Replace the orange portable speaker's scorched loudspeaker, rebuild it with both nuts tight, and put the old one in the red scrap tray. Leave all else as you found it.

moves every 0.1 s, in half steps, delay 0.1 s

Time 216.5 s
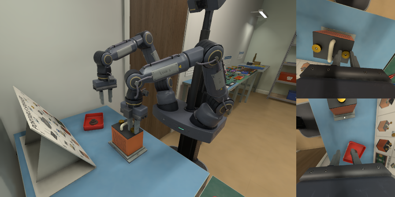C523 R447583421500600500425500434034e493502480 L488594376500600500574500432025e560510395

L502498502500610500500
L502498502500608500500
L502498502500612500500
L502498500500610500500
L502498500500610500500
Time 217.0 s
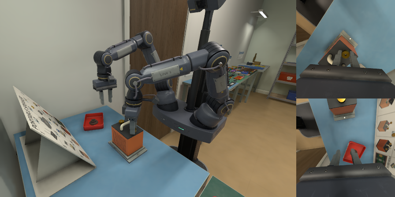C523 R447583421500600500425500434034e493502480 L488594376500600500479500402025e562513388

L502498500500612500500
L502496502500612500500
L502496502500610500500
L502498502500612500500
L502498502500612500500
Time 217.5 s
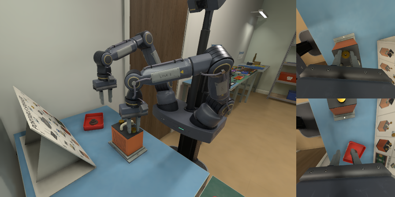C523 R447583421500600500425500434034e493502480 L488594376500600500405500468025e564516382

L502498502500612500500
L502496500500610500500
L502496500500610500500
L502496502500612500500
L502498502500610500500e500524476
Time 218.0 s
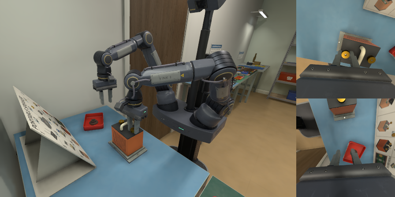C523 R447583421500600500425500434034e493502480 L488595375500600500432500574025e565521375

L502498502500604500510
L502498500500562500507
L502496502500522500500
L502496502
hold
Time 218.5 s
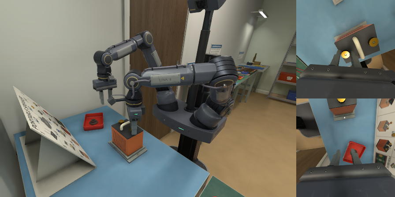C523 R447583421500600500425500434034e493502480 L488594376500600500476500597032e565524372

hold
L502500500500454500500
L502500500500406500500
L502498502500392500500
L502498502500390500500
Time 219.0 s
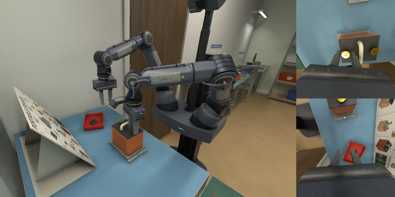C523 R447583421500600500425500434034e493502480 L488594376500600500429500571032e565521375

L502498500500388500500
L502498500500390500500
L502498500500392500500
L502498502498388500500
L502498502498388500500
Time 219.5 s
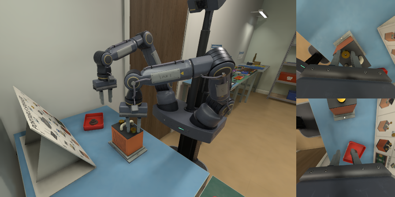C523 R447583421500600500425500434034e493502480 L488594375500600500401501484032e564517379

L502500500500390502500
L504500500500390502500
L502498500500390500500
L502498500500390500500
L502498500500388500500
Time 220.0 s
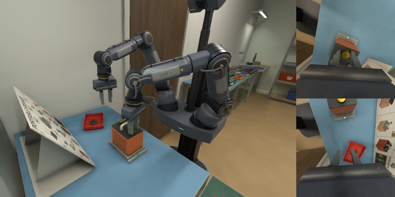C523 R447583421500600500425500434034e493502480 L488594375500600500464500407032e563514386

L502498502500390500500
L502498502500388500500
L502500500500390500500
L502500500500388500500
L502498500500390500500e492496518
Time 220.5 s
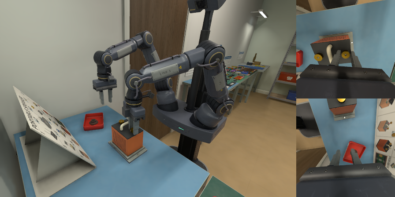C523 R447583421500600500425500434034e493502480 L488594376500600500570500429032e560511395

L504498500500388500500
L504500500500390500500
L502500502498392500500
L502498500498390500500
L502498500500390502500
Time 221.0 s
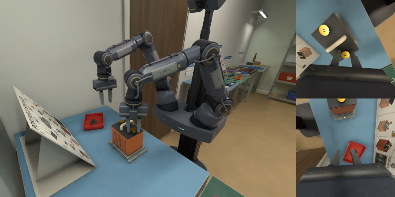C523 R447583421500600500425500434034e493502480 L488594376501600500597499526032e557509401

L502498500500392502500
L502498502500390500500
L502498502500390500500
L502500500500392500500
L504500500500390500500
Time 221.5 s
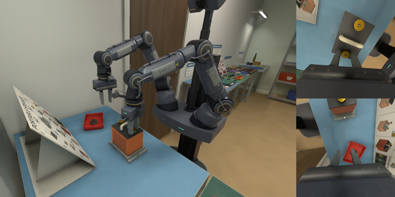C523 R447583421500600500425500434034e493502480 L488594376500600500537500593032e554509408

L502498500498396500500
L502498500498436500500
L502498500500476500500
hold
L502500500500500500488
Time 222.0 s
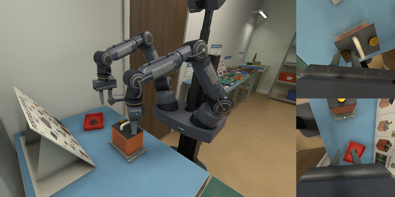C523 R447583421500600500425500434034e493502480 L488594376500600500478500597032e552510413

hold
hold
hold
hold
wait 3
L504498500500548500500
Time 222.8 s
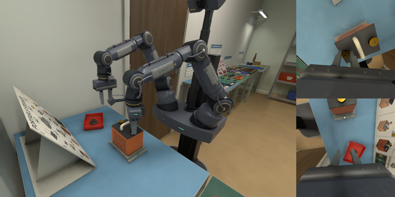C523 R447583421500600500425500434034e493502480 L488594376501600500478500598025e552510413

L504498500500594500500
L502498500500608500500
L502498500500610500500
L502498502502610500500
L502498502502612500500
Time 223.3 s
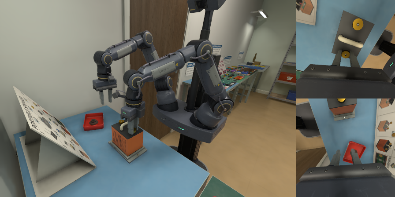C523 R447583421500600500425500434034e493502480 L488594375500600500568500573025e555509406

L502498502502610500500
L502498502502610500500
L502498502502610500500
L502498502500610500500
L502498502500612500500
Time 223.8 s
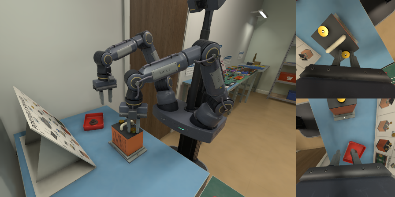C523 R447583421500600500425500434034e493502480 L488595376500600500599500488025e558510399

L502498500500610500500
L502498500500612500500
L502498500500610498500
L502498500500610498500
L502498500500610500500
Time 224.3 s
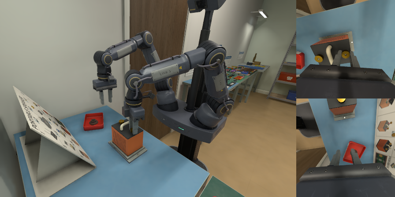C523 R447583421500600500425500434034e493502480 L487595376500600500531500405025e561512391

L504498502500612500500
L504498502500608500500
L502498500500612500500
L502498500500610500500
L502498500500612500500
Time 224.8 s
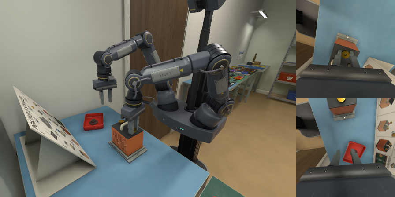C523 R447583421500600500425500434034e493502480 L488595376500600500441500420025e563514385

L502498502500610500500
L502498502500610500500
L502498502500610500500
L502498502500610500500
L502498502500608500500
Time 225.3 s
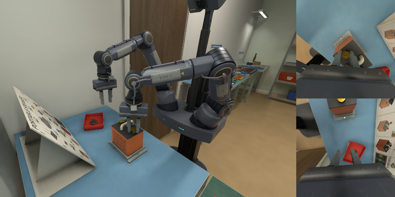C523 R447583421500600500425500434034e493502480 L488595376500600500400500510025e564517379

L502498500500612498500
L502496500500612498500
L502498500500610500500
L502498502500604500510
L502496502500564500507
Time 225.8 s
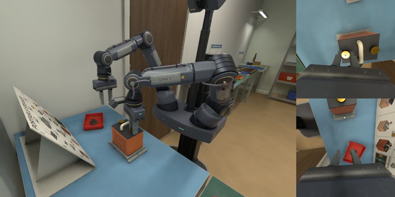C523 R447583421500600500425500434034e493502480 L488595375500600500458500591025e565522373

L502496502500522500500
hold
hold
hold
L502500500
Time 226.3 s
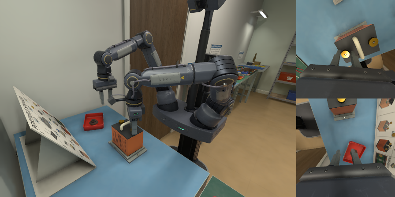C523 R447583421500600500425500434034e493502480 L488594376500600500476500597032e565523372

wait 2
L502500500500454500500e498500502
L502500500500408500500
L502498502500390502500
L502498502500390502500
L502498500500392500500
